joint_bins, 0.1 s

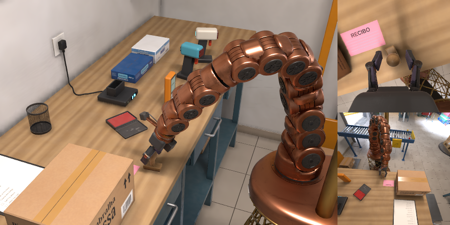R joints -27 6 -10 29 -2 9 55, 524 191 54, 41 -12 -90, -28 -96 0, 60. Torso joints 575. Camera 102 1140 910, 30 -78 -55, -93 -37 2

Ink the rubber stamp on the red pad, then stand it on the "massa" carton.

128 128 128 128 128 128 128 138 128
